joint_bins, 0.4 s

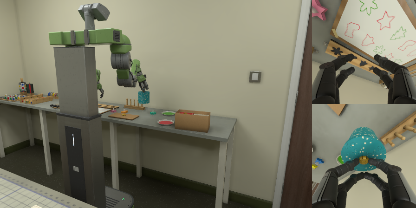R joints -23 39 26 54 109 136 94, 671 -35 227, 29 -23 -93, 64 77 1, 19, tips 18 -17 146, 18 17 146, -18 5 142, -18 -5 142. L joints 25 6 34 84 130 128 54, 543 437 145, 30 22 -93, -60 80 0, 47, tips 18 31 147, 18 -32 146, -18 -31 146, -18 32 146. Torso joints 746. Base. Camera -1053 -1020 544, 87 44 -22, 45 -89 0

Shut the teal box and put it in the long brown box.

163 91 182 139 98 171 63 9 128 128 128 128 128 128 128 128 128 128 128 128 128 128 128 128 128 128 128 95 128 128 128 128 128 128 128 128 128 128 128 128 128 128 128 128
